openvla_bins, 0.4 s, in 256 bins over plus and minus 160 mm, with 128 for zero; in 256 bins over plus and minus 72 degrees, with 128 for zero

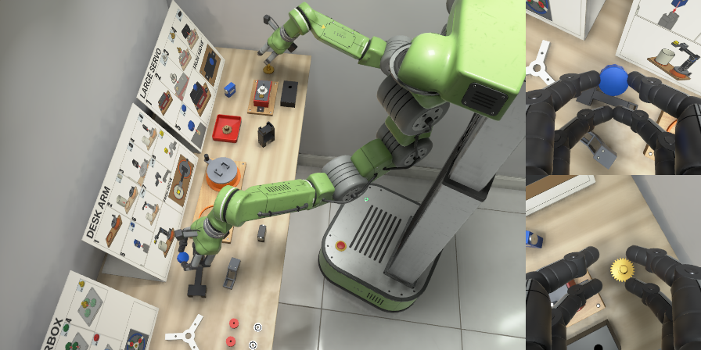R 16 -425 1599, -42 17 89, 56 -72 40, 24, tips 18 -20 147, 18 20 147, -18 20 147, -18 -20 147. L -187 209 1184, -49 56 67, -27 -83 49, 23, tips 18 20 146, 18 -20 146, -18 -7 142, -18 7 142. Base. Camera 1276, -3 -50 -86

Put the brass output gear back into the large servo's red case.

131 126 143 128 128 127 50 128 128 128 128 128 128 128 128 128 128 128 128 128 128 128 128 128 128 17 128 128 128 128 128 128 128 128 128 128 128 128 128 128 128
